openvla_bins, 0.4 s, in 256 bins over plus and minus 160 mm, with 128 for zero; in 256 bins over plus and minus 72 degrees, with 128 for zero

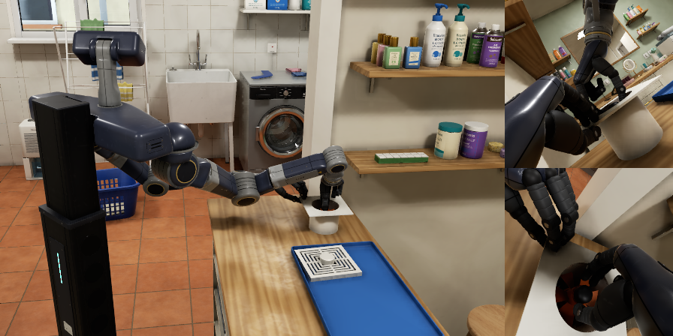R 248 126 1685, -2 93 36, 14 -36 92, 33, tips 15 22 124, 24 71 125, 7 70 125, -10 40 66, -22 39 59. L 172 104 1727, 77 64 -2, -56 69 47, 5, tips 16 -36 124, 21 -55 125, 5 -57 124, -12 -51 122, -28 -53 109. Base. Camera 815, 2 -93 -37

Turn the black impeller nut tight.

128 128 128 129 126 126 76 128 131 128 128 125 128 128 124 128 128 128 128 128 128 128 128 128 128 128 128 128 0 128 128 128 128 128 128 128 128 128 128 128 128 128 128 128 128 128 128
